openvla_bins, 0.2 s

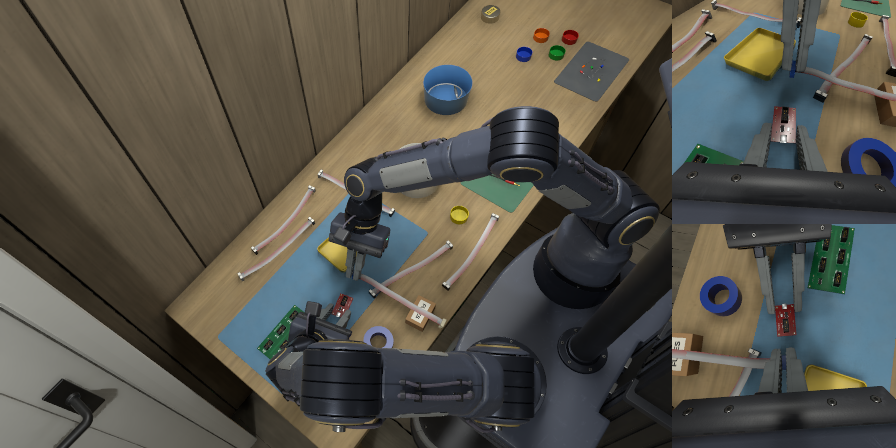R 37 100 1154, -10 82 56, -92 -30 27, 5. L 4 185 1155, 36 -32 87, 92 30 -27, 29. Base. Camera 1108, -9 -49 -86

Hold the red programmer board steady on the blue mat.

127 128 132 128 128 128 0 128 128 128 128 128 128 0 128 128 128
